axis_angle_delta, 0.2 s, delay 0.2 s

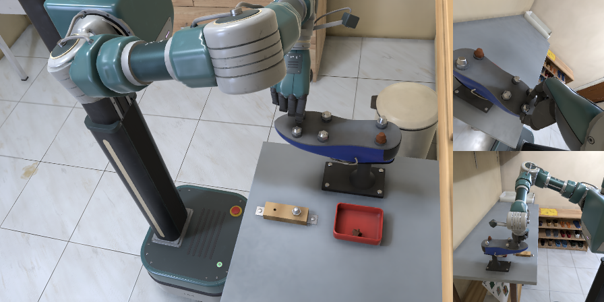R 417 -18 204, 0 0 -100, 5 -100 0, 15, tips 14 26 125, 16 68 125, 6 43 74, -10 41 66, -22 39 60. Base. Camera 545 -635 896, -29 55 -78, 95 28 -16

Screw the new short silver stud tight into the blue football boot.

position: 0.1 0.0 0.1; rotation: 0.00 0.00 1.00 53.0; thumb: 0.0 0.0 0.0; index: 0.0 -0.1 0.0; middle: 0.0 0.0 0.0; ring: 0.0 0.0 0.0; little: 0.0 0.0 0.0
base: 0.0 0.0 0.0
